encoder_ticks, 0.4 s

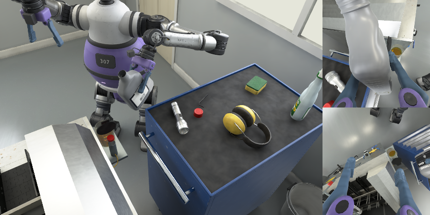R joints 132 8 -99 59 -52 109 -126, 485 -52 1259, 0 0 -100, 0 100 0, 100. L joints 96 75 -74 131 77 -71 -138, 473 278 1093, 68 -22 -70, -30 -95 0, 55. Torso joints 196. Camera 1166 556 1746, -67 -16 -72, -24 97 1
3556,2136,916,2715,1462,3284,613,100,3143,2900,1206,3536,2920,1245,474,55,196

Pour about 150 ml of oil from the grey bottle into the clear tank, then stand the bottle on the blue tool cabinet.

3556,2137,916,2718,1462,3284,614,100,3124,2986,1237,3456,2885,1347,403,46,196
